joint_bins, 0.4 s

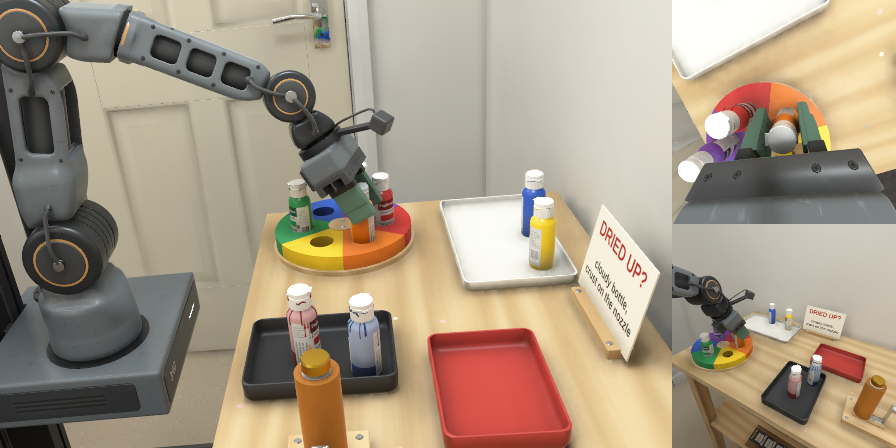R joints -1 -1 118 -15 35 -152, 497 -17 83, 48 -14 -86, -27 -96 0, 33. Torso joints 289. Base. Camera 474 -928 492, -2 90 -43, 100 -2 -9

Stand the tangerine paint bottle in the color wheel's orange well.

128 130 131 125 123 131 121 128 128 128 128
